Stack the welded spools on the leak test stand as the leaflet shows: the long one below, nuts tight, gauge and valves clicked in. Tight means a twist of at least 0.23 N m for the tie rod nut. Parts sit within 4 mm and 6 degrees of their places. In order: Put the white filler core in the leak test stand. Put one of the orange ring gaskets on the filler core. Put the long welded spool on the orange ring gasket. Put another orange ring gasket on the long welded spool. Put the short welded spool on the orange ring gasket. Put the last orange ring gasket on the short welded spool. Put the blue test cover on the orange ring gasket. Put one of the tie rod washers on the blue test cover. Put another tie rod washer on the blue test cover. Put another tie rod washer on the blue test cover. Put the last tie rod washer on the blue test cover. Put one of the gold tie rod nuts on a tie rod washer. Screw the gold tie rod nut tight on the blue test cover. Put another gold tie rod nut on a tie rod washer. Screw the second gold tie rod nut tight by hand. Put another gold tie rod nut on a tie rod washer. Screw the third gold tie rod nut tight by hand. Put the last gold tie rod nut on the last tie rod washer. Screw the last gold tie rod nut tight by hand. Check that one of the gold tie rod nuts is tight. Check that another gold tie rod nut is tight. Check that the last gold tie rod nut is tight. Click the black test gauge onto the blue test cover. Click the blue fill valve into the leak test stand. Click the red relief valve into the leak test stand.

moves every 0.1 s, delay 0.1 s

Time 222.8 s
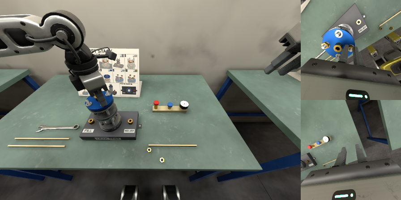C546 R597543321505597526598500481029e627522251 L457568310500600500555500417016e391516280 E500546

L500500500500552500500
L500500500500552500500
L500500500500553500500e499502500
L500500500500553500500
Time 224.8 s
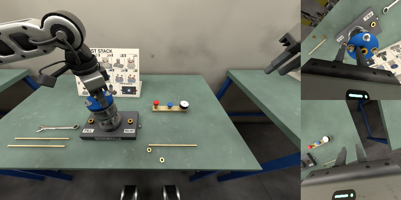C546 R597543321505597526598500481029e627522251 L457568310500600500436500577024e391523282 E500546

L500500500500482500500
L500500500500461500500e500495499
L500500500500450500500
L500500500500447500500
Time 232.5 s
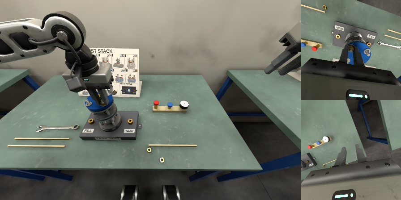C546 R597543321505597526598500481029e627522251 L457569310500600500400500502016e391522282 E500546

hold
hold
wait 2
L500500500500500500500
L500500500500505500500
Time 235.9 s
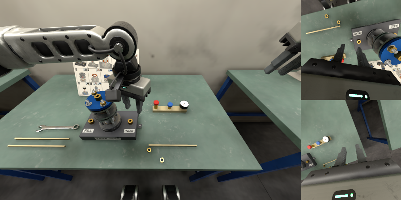C546 R597543321505597526598500481029e627522251 L487575306500600499410500543037e415523299 E500546

Re500500500 L521560497501511499500e521528508
L517555497500509500500
L512541498500506500500
L507526499501504499500
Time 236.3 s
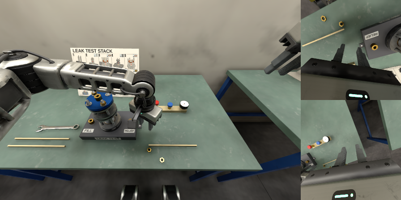C546 R597543321505597526598500481029e627522251 L496601304499600499417500556037e425535303 E500546

L503512499
hold
hold
B499500500
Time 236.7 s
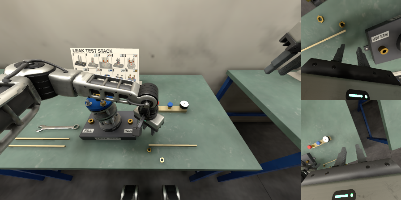C546 R597543321505597526598500481029e627522251 L498608304500600500419500559037e427539303 E500546

B490500500
B476500500
B464500500
B461500500
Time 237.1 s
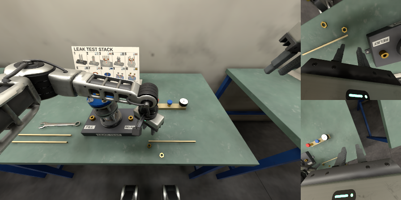C546 R597543321505597525598500481029e627522251 L498608304500600500419500559037e427539303 E500546

B468500501
B484500501
hold
hold
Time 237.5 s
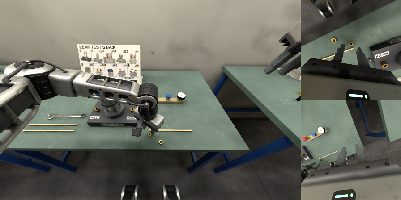C546 R597543321505596526598500481029e628522252 L498608304500600501419500559037e427539304 E500546

hold
hold
hold
hold
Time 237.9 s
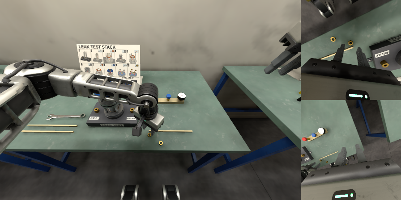C546 R597543321505597526598500481029e627522251 L498608304500600500419500559037e427539303 E500546

L500505500
L500510500
L500512501
L501510501500501500500
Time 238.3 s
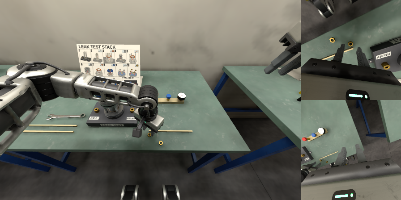C546 R597543321505597526598500481029e627522251 L498611304500600500419500559037e427540303 E500546

L501506500
hold
hold
L500500500
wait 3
L500505500500494500500
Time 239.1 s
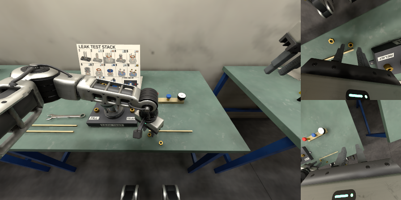C546 R597543321505597526598500481029e627522251 L498613304500600500420500560037e428542303 E500546

L500510500500488500500
L501514501499487500500
L501516501499488500500
L500513500500492500500
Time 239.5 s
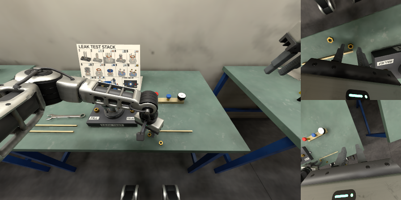C546 R597543321505597526598500481029e627522251 L499618304500600499411500546037e429546302 E500546

L500508500
hold
L500501500
L500500500500500500476
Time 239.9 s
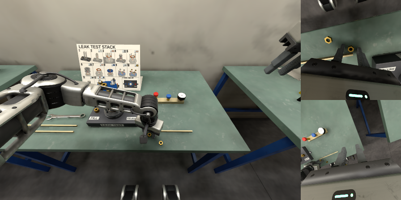C546 R597543321505597526598500481029e627522251 L499621304500600500409500542037e429547302 E500546

hold
hold
hold
hold
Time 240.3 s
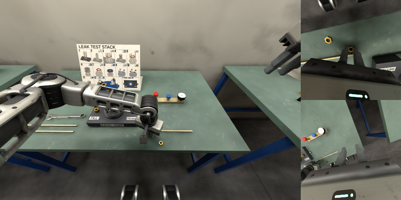C546 R597543321505597526598500481029e627522251 L499621304500600499409500542017e429547302 E500546

L500500500500500500496
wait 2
L500495500
L499489500500499500500
L496480501500495500500
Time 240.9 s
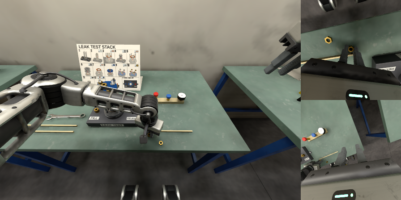C546 R597543321505597526598500481029e627522251 L499620304500600499409500542016e429547302 E500546

L492473501500489500500
L487471502500477501500
L484473502500467501500
L484476501500461500500
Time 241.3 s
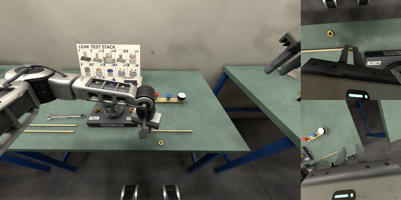C546 R597543321505597526598500481029e627522251 L495609305500600500403500523016e424541302 E500546

L485477500500458500500
L485477500500457500500
L485478500500457500500
L486478500500457500500
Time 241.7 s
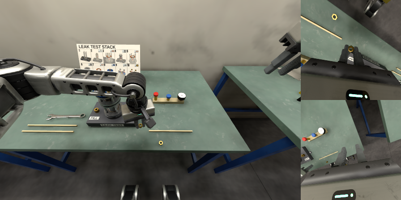C546 R597543321505597526598500481029e627522251 L488599305500600500408500462016e416537300 E500546

L486477500500457500500
L486477499500456500500e486486494
L486477499500456500500e487485493
L487477499500457500500e487487493
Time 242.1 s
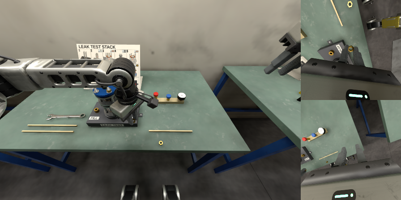C546 R597543321505597526598500481029e627522251 L482588305500600501451501413016e410532297 E500546

L486477500499457500500e490488493
L486477500500457500500e489486492
L486477500500457501500
L486477501500457500500
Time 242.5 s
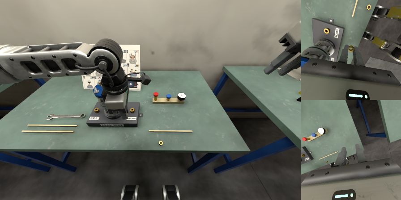C546 R597543321505597526598500481029e627522251 L476578305500600501515501401016e404527293 E500546

L486477502500457500500
L485478502500457500500
L484478504500456500500
L483480506500456500500
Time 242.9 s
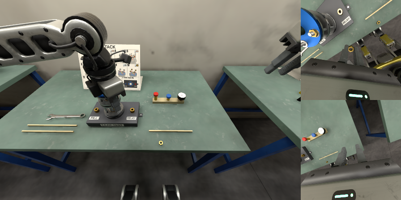C546 R597543321505597526598500481029e627522251 L469568305500600501573501432016e399521289 E500546

L483481507500457500500e489487488
L482483509500457500500
L482485511500457500500
L481489514499457500500
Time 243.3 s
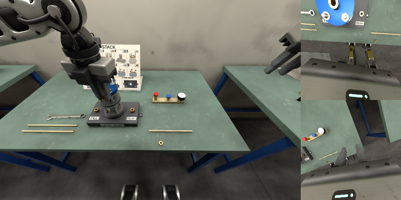C546 R597543321505597526598500481029e627522251 L461559308500600501600500492016e395516284 E500546

L481492516500457501500
L482496518500457501500
L482500520500457500500
L482504521501457500500e497499496
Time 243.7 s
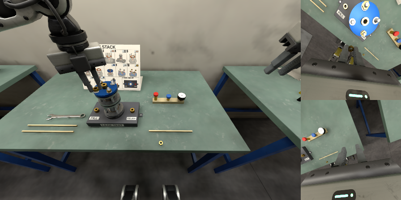C546 R597543321505597526598500481029e627522251 L452555316500600500579500562016e391515280 E500546

L483507522501458500500e498498497
L486510521500464500500
L488512518500472500500
L493511511501483500500
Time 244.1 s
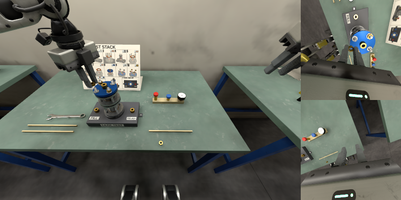C546 R597543321505597526598500481029e627522251 L446558325500600500536500593016e391515280 E500546

L497508505501493500500
L499504502500498500500
hold
hold
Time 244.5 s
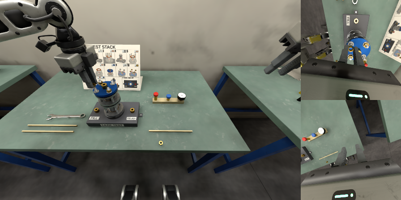C546 R597543321505597526598500481029e627522251 L444562328500600500520500598016e391517280 E500546

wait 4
L500501500
L500502500
L500504500
L500505500
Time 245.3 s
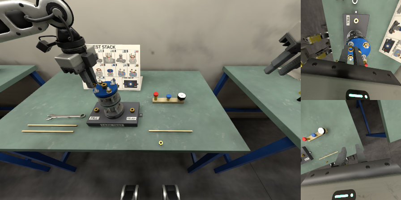C546 R597543321505597526598500481029e627522251 L444562328500600500520500598016e391517280 E500546

L500506500
L500506500
L500506500
L500506500
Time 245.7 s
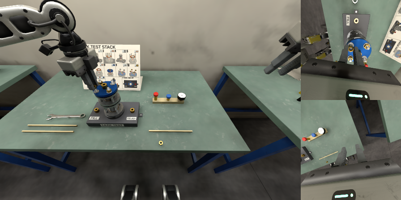C546 R597543321505597526598500481029e627522251 L444565328500600500520500598016e390518280 E500546

L500505499
L500504499
L500503500
hold
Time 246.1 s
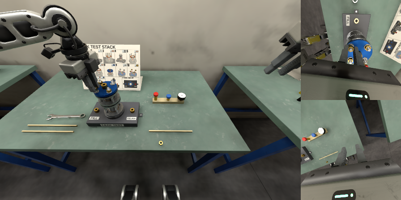C546 R597543321505597526598500481029e627522251 L444567328500600500520500598016e390519280 E500546

hold
L500501499499521500500
L500501499499543500500
L500501499500551500500
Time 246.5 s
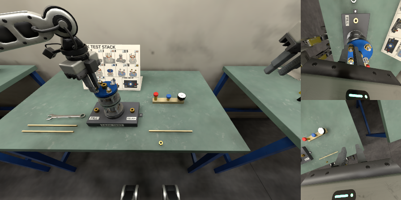C546 R597543321505597526598500481029e627522251 L444567328500600500532500595016e390519280 E500546

L500501499500551500500e500501500
L500501499500551501500
L500501499500552501500
L500501499499552500500
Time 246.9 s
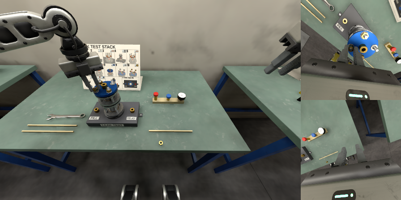C546 R597543321505597526598500481029e627522251 L444567328500600501589500546016e390520280 E500546

L500501499499552500500
L500501499499552500500e500500500
L500501499499551500500
L500501499499551500500
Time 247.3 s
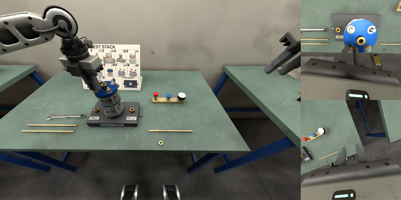C546 R597543321505597526598500481029e627522251 L444567328500600500592500460016e390521280 E500546

L500501499500552500500
L500501499500551500500
L500501499499551500500
L500501499499551500500e500499500
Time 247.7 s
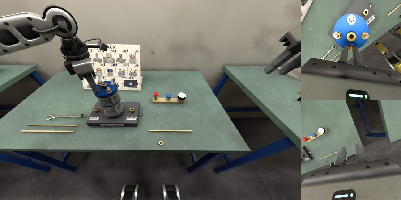C546 R597543321505597526598500481029e627522251 L444567328500600501546501411016e390522281 E500546

L500501499499551500500
L500501499499551501500
L500501499500551500500
L500501499499551500500
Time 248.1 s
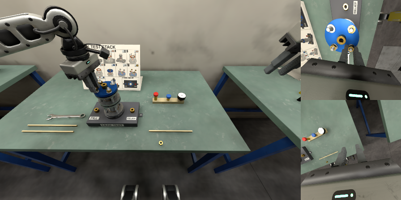C546 R597543321505597526598500481029e627522251 L444567328499600500461500408016e390523281 E500546

L500501499499551500500
L500501500499550500500
L500501500500550500500e500500500
L500501500500551500500
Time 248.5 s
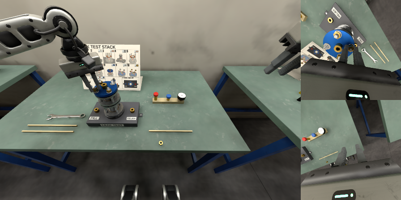C546 R597543321505597526598500481029e627522251 L444567328500600500408500461016e390524281 E500546

L500501500499551500500
L500501500499551500500
L500501500500547500500
L500501500500529500500
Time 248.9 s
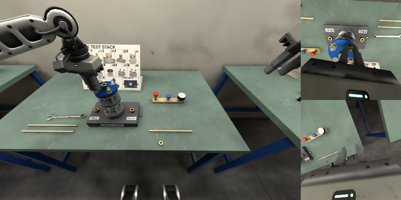C546 R597543321505597526598500481029e627522251 L444568328500600500404500528016e390525281 E500546

L500501500500510500500
hold
L500501500500500500500
L500501500500500500515
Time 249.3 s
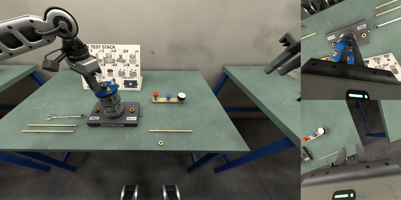C546 R597543321505597526598500481029e627522251 L444568328500600500415500553016e390526281 E500546

L500501500500500500508
L500501500
hold
L500500500500496500500
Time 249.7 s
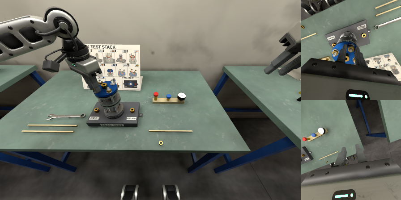C546 R597543321505597526598500481029e627522251 L444568328500600500415500553024e390526281 E500546

L500500500500477500500
L500500500500457500500e500494499
L500500500500449500500
L500499500501448500500
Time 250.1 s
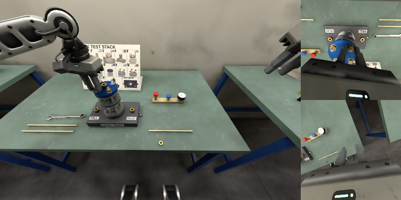C546 R597543321505597526598500481029e627522251 L444568328500600500400500501024e390524281 E500546

L500500500500448500500
L500500500500447500500
L500500500500447500500
L500500500500448500500
